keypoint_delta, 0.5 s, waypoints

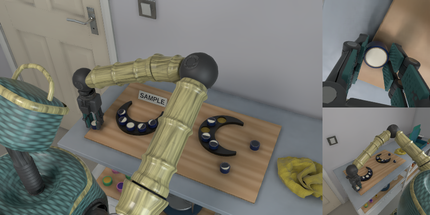R -320 1053 1026, 0 100 0, 96 0 -28, 34. Camera 1090, -3 69 72, 100 4 0

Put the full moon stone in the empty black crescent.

R523456497504500500495500502
